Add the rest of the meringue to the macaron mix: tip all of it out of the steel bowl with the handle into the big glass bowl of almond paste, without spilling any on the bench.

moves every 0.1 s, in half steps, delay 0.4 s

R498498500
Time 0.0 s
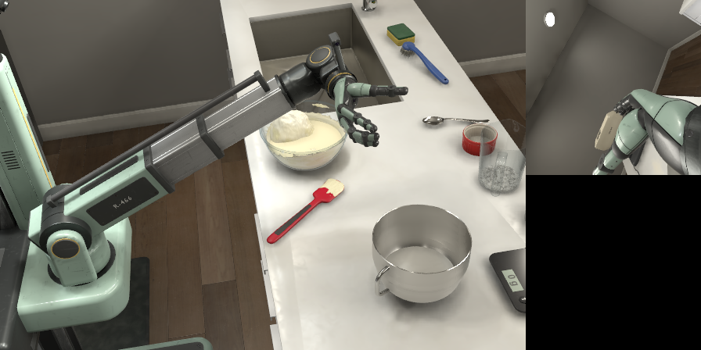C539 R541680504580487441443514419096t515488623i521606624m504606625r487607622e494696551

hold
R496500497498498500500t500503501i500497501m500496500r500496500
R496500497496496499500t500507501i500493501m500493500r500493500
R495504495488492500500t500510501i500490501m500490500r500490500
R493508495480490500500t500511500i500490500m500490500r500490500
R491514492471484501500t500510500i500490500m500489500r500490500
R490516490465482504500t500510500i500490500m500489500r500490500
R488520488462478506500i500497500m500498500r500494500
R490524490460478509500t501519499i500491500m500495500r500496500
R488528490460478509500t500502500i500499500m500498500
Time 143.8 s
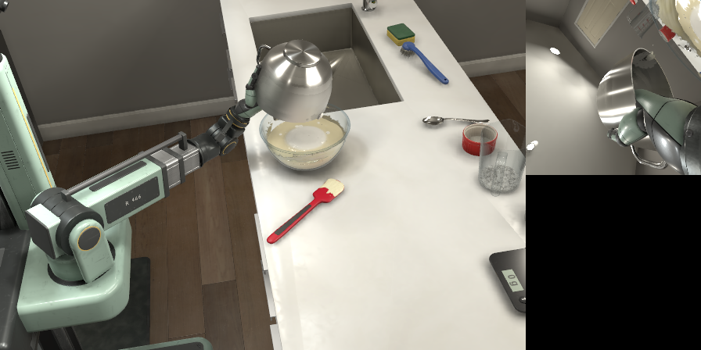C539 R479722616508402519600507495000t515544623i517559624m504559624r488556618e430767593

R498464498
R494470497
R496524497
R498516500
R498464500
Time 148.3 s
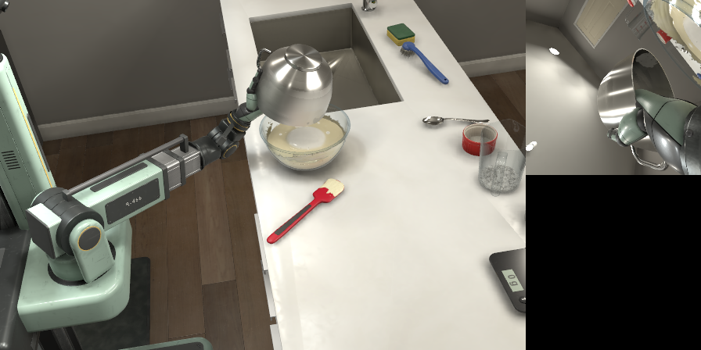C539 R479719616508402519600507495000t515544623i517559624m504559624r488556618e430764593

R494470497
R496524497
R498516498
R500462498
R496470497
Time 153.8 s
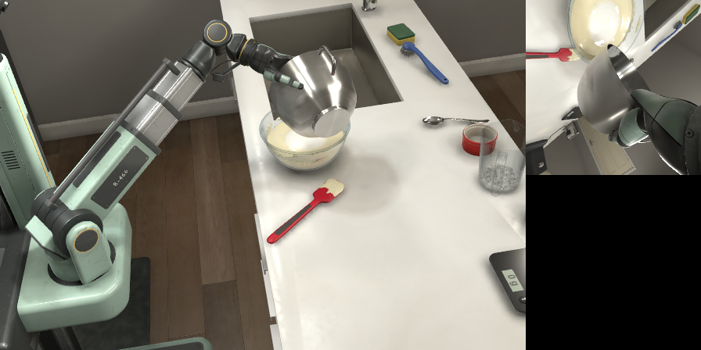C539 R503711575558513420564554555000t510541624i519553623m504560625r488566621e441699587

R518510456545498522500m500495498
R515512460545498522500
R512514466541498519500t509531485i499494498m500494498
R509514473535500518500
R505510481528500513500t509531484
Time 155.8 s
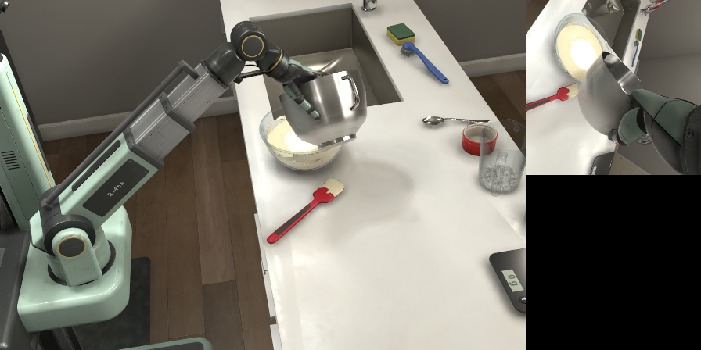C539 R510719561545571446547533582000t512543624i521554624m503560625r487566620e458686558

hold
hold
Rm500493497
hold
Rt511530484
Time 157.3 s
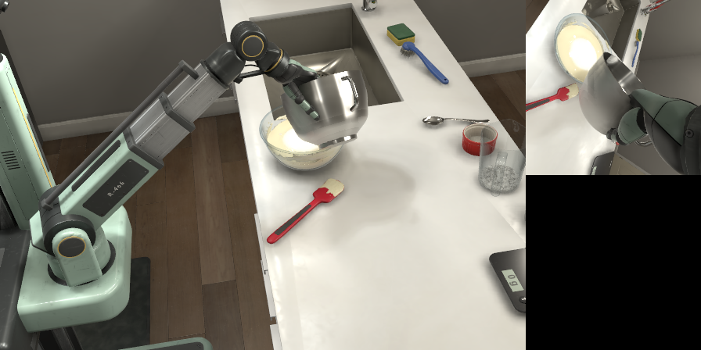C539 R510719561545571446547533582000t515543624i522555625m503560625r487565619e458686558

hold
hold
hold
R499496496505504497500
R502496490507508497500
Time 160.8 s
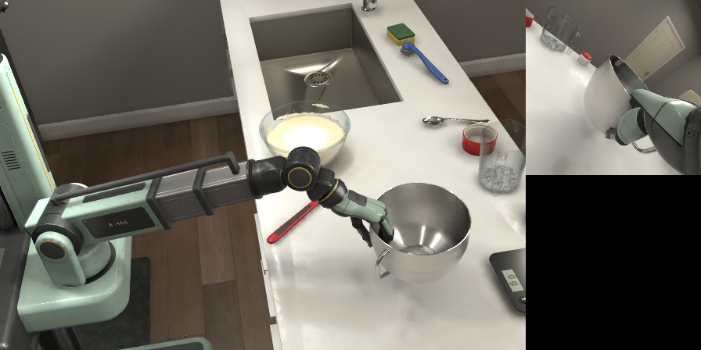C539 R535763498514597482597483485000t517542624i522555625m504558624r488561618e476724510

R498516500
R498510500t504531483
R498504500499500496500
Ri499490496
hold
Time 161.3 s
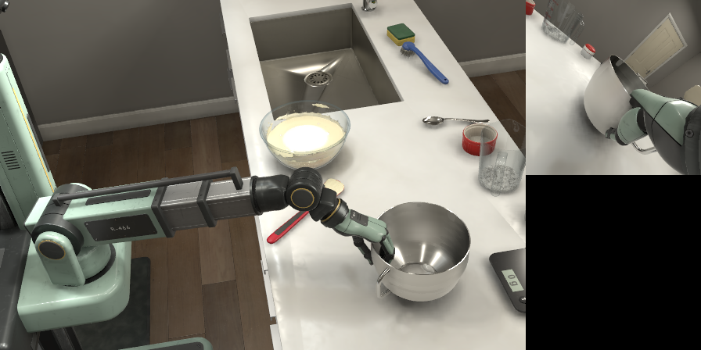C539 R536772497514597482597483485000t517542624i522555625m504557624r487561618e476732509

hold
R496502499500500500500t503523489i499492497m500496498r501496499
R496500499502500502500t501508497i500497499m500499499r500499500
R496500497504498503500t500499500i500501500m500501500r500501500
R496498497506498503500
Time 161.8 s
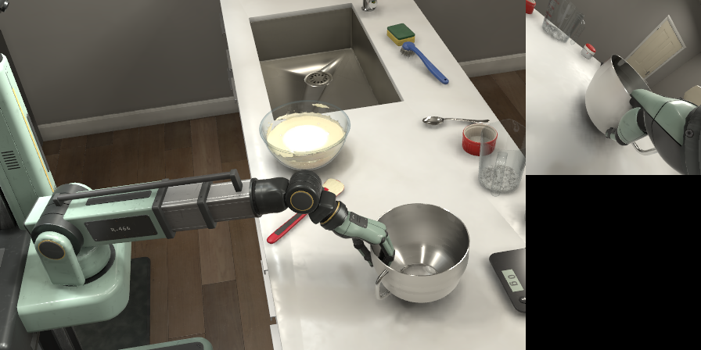C539 R536773497515597482597482485000t517543624i522556625m504558624r487560617e476733509

R496500497508498501500t500499500m500501500r500501500
Ri500501500m500501500r500501500
R496500497506500501500t500497500i500503500m500503500r500503500
R496498497506498503500t499491500i500507500m500507500r500509502
R496498497508498503500t499487500i499512500m500512500r500512503
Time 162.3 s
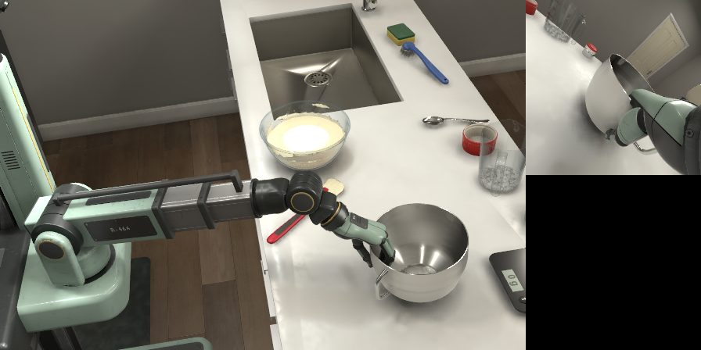C539 R535773497514598484598484486003t517541624i522558625m504559624r487562618e476732508

R498496498t499485500i499512500m500512501r500518503
R498488500504498501500t499486500i500511500m500511501r500515502
R498474500t499487500i500510500m500510500r500513501
R496454499t499488500i500510500m501510500r500511500
R494436499t500488500i500511500m501511500r500511500
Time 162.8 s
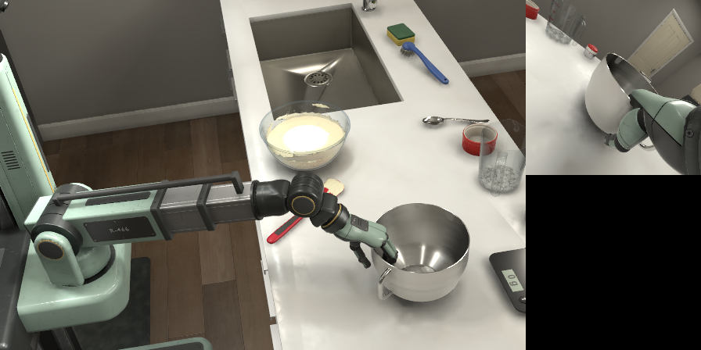C539 R535774496512599489598487486027t516529624i521570625m503571625r487576621e477731506

R494418499500500498500t500489500i500511500m500511500r500511500
R492402501501500494500t500490500i500510500m500510500r500509500
R487386502501500484500i500505500m500505500
R482378501501498474500i500501500m500501500r500501500
R473382501500496464500m500498500r500499500
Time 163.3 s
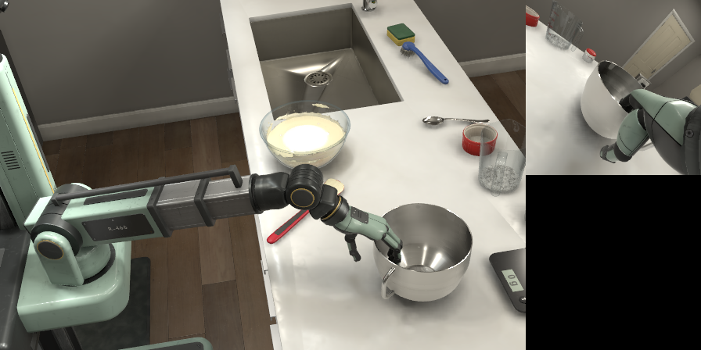C539 R535764496512599490598487487063t515509624i521587625m504588625r487596622e477724505

R469392501501496458500r500498500
R461404501502496454500i500499500r500497500
R457412503502496454500m500499500r500497500
R449420503501496460500r500497500
R444428504502496466500r500497500
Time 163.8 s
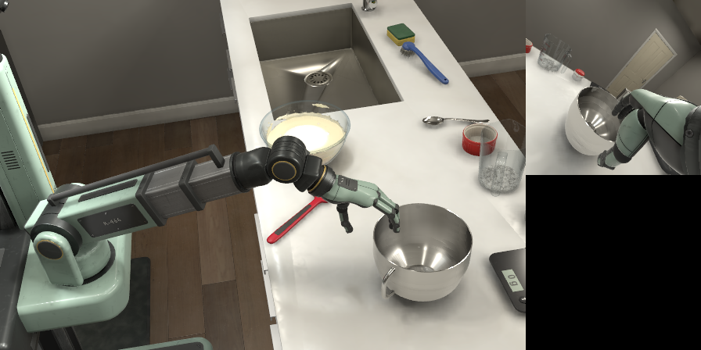C539 R532740497530595491594469488073t515503624i521591625m504592625r487600622e467710505

R451444503502498478500r500497500
R461462503500498488500r500497500
R477480502
Rr500497500
hold
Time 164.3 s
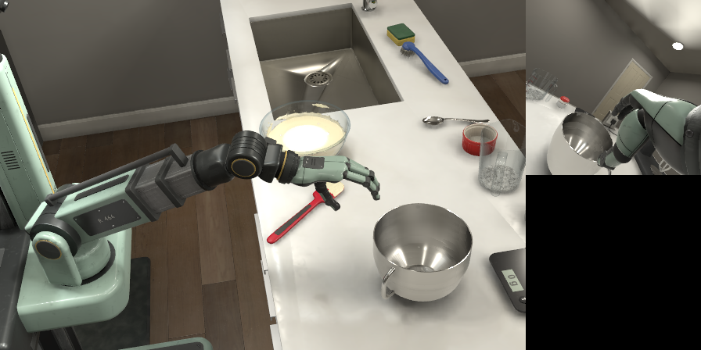C539 R523723498555583493583445490073t515503624i521591625m504591625r487595622e450708505

hold
hold
hold
hold
hold
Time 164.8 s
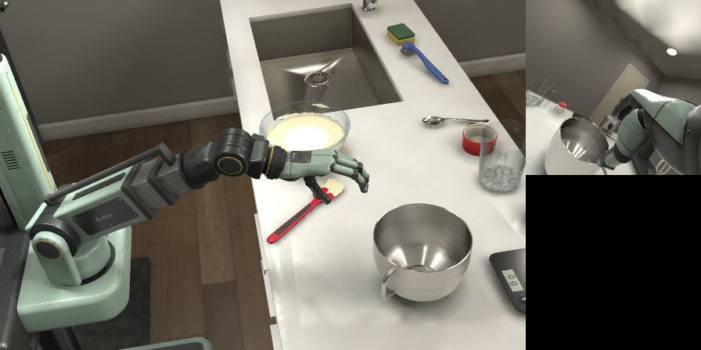C539 R520721498557582493582443491073t515503624i521591625m504591625r487592622e447707505

hold
hold
R498498500
hold
hold
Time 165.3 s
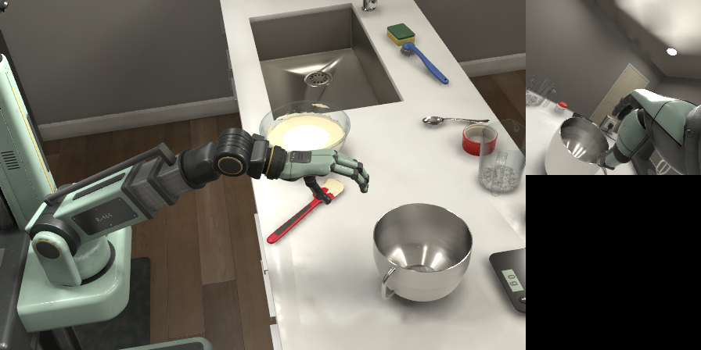C539 R520721498557582493582443491073t515503624i521591625m504591625r487592622e447707505

hold
hold
hold
hold
hold
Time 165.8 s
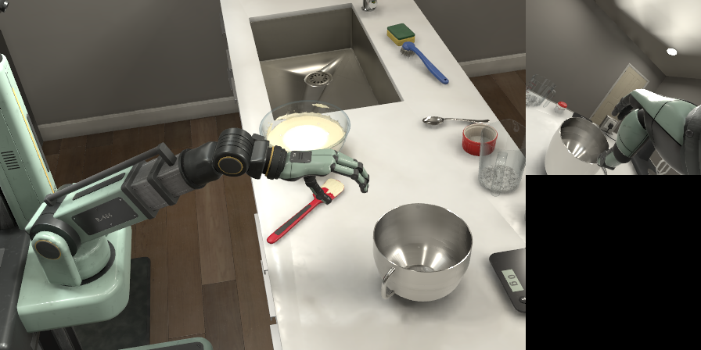C539 R521721498557582493582443491073t515503624i521591625m504591625r487592622e447707505

hold
hold
hold
hold
hold
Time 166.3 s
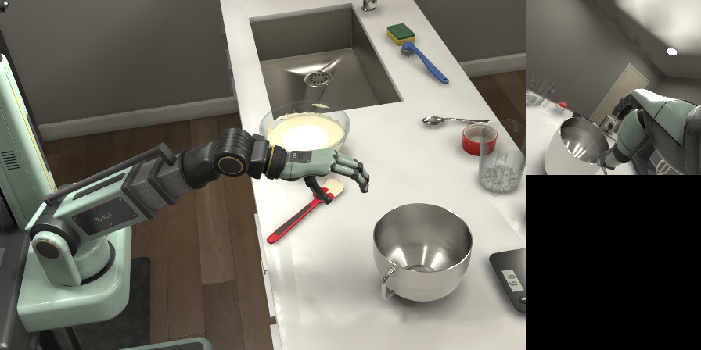C539 R521721498557582493582443491073t515503624i521591625m504591625r487592622e447707505

hold
hold
hold
hold
hold
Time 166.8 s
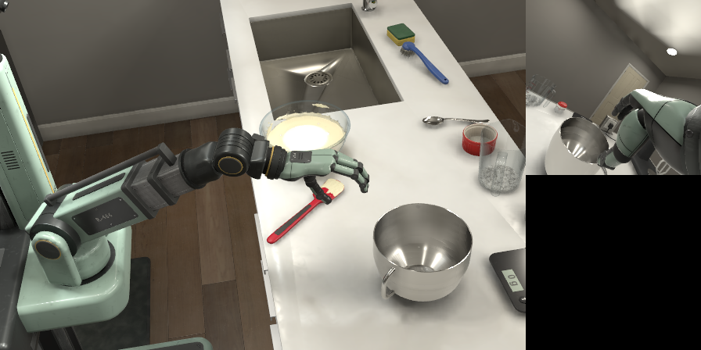C539 R521721498557582493582443491073t515503624i521591625m504591625r487592622e447707505

done
